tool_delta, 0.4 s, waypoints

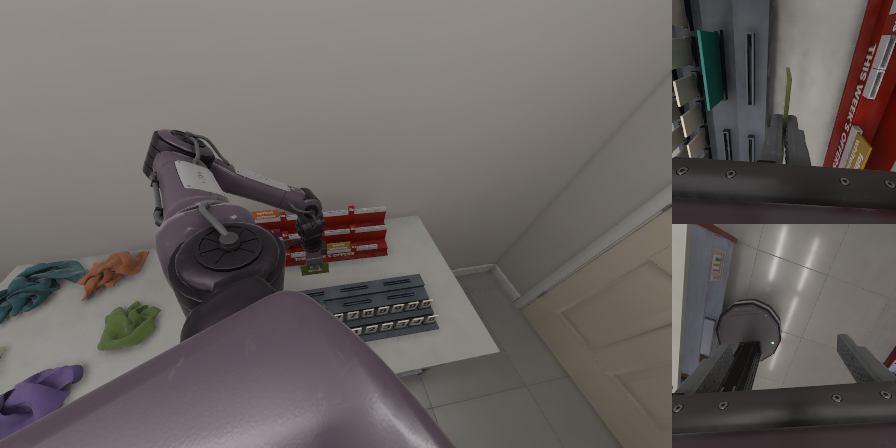R 464 400 -161, 0 100 0, 55 0 -84, 110. L -75 682 441, 0 100 0, -15 0 99, 3. Base. Head 57 46. Camera 844, 0 73 69, 100 0 0

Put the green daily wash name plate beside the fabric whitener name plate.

R501499500500500500500 L423637453500500501497 B500500500 E500500
